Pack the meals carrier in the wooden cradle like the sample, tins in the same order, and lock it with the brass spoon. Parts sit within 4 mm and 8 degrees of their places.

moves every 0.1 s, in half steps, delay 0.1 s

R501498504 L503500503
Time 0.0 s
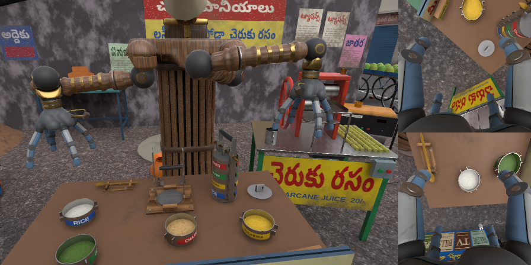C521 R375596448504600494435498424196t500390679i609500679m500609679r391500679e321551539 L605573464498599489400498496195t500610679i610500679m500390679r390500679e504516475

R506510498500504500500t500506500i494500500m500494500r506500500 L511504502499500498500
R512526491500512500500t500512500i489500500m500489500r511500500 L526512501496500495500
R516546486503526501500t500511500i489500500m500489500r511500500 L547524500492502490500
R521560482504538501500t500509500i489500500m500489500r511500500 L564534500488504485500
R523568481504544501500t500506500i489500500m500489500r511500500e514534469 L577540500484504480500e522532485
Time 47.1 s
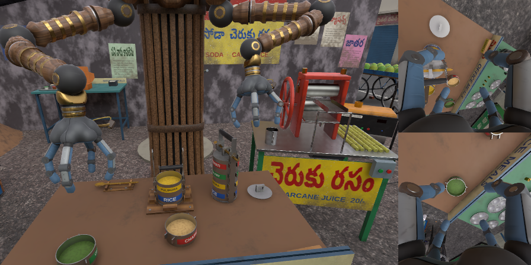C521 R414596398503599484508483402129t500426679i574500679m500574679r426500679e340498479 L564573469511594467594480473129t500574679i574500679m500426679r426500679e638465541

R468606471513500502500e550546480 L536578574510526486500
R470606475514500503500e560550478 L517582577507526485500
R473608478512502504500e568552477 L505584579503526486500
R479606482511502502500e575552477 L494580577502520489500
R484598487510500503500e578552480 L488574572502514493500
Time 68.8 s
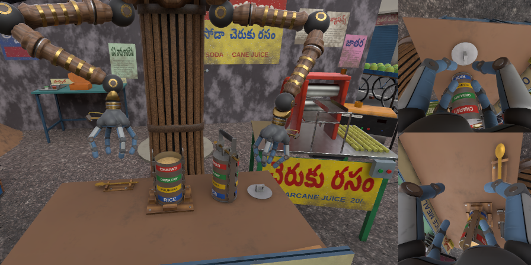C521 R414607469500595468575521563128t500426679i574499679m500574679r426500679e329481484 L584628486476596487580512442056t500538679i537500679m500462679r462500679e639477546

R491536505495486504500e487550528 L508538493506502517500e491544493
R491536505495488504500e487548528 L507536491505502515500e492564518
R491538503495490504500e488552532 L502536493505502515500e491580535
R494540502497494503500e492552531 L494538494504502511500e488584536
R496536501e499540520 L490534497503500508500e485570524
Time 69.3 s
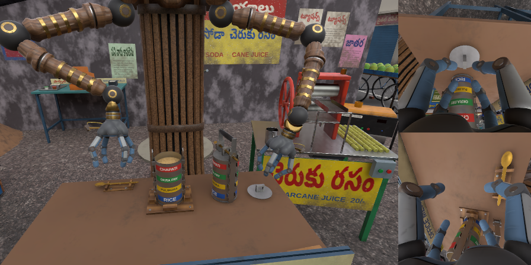C521 R412618469500593464566527570128t500426679i574499679m500574679r426500679e325495493 L585639484462592493576526441056t500538679i537500679m500462679r462500679e637494552

R498520501 L493518498e491536510
Le496512501
hold
L499498503
L497504503
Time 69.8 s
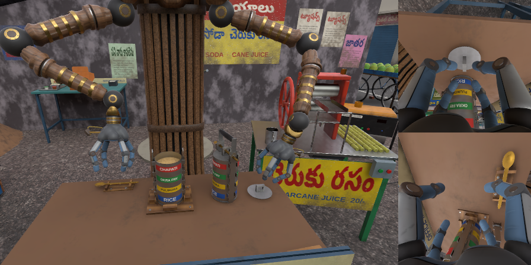C521 R412621469500593464566527570128t500426679i574499679m500574679r426500679e325497494 L584641483461592493576528442056t500538679i537500679m500462679r462500679e636499554

L490520502e489534506
L483536500499500498500e482558515
L480544499e476566515
L480544497e473566514
L480540499e472562517
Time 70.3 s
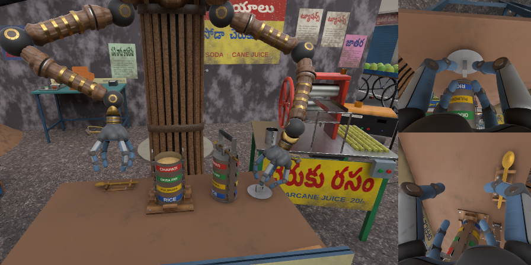C521 R412620469500593464567527570128t500426679i574499679m500574679r426500679e325497494 L580651483462592493576528442056t500538679i537500679m500462679r462500679e631513558

L485530501e476550515
L494514500e487526505
Le495508498
hold
hold
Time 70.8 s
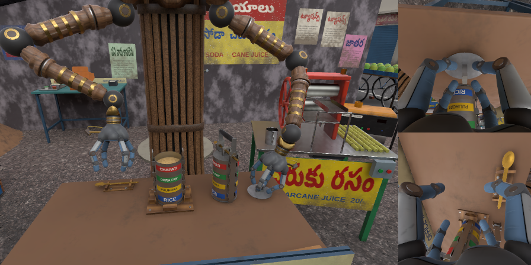C521 R412621469500593464567527570128t500426679i574499679m500574679r426500679e325497494 L578655483462592493577527442056t500538679i537500679m500462679r462500679e628519561

Lt500496500i495500500m500505500r504500500
Lm500506500r505500500
Lt500496500i495500500r505500500
Lt500496500i495500500m500506500r505500500
Lt500496500i495500500m500506500r505500500
Lt500496501i494500500m500506500r505500500
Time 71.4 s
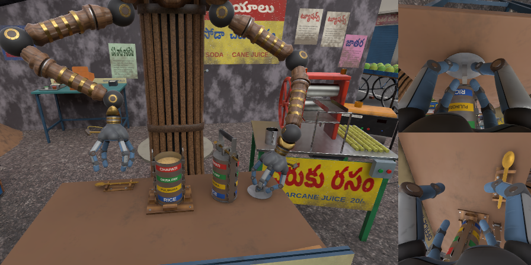C521 R412621469500593464567527570128t500426679i574499679m500574679r426500679e325497494 L578655483462592493577527442044t500532679i531500679m500469679r468500679e628519561

Lt500496501i494500500m500506500r505500500
Lt500495500i494500500m500506500r505500500
Lt500494500i494500500m500506500r505500500
Lt500494500i494500500m500506500r505500500
Lt500494500i494500500m500507500r506500500
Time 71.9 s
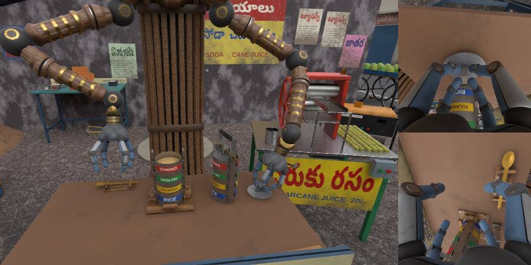C521 R412621469500593464567527570128t500426679i574499679m500574679r426500679e325497494 L578655483462592493577527442027t500525679i523500679m500478680r476500679e628519561

Lt500494499i494500499m500507499r506500499
Lt500499500i493500500m500502499r503500500
Lt500497498i495500497m500506496r505500497
Lt500494496i491501494m499510494r509499495
Lt500493496m499510495r510499494
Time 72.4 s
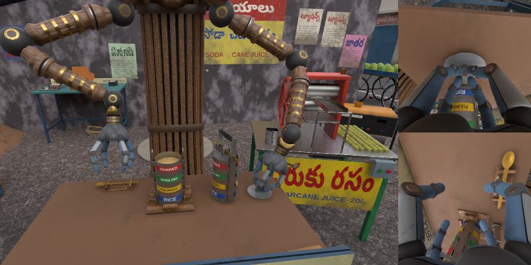C521 R412621469500593464567527570128t500426679i574499679m500574679r426500679e325497494 L578655483462592493577527442019t500521679i518499680m501482679r479501679e628519561

L499490503r508498496e501502502
L499472503i492503496m498508496e502502518
L499452498m497507496e505496526
L498434488
L496420478
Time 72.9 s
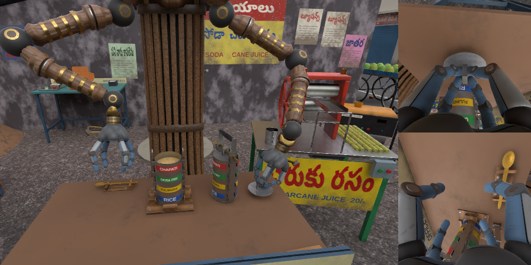C521 R412620469500593464567527570128t500426679i574499679m500574679r426500679e325497494 L578648482462592493577527442017t500520678i517499678m501484678r481501678e630516565

L496406472502498499500
L495398468502490499500i493504496m496507496r508496496
L492396467503480497500e523442487
L489396470505472496500e521442488
L486394469505470496500i493505497m496507497e517448488
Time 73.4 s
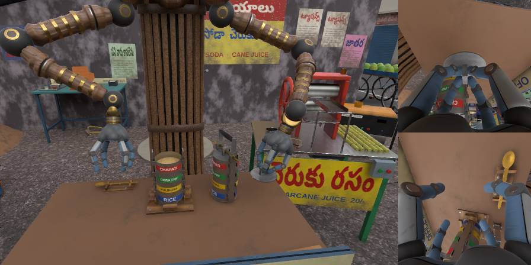C521 R412621469500593464566527570128t500426679i574499679m500574679r426500679e325497494 L577621473466593490583526451017t500520678i517499678m501483678r481501678e636501563

L486396467502470495500e513450484
L481398466502470495500e511452479
L477400466503468497500e508458476
L471402466501468497500i492506496r508496496e505464473
L462402467501470497500e502466465
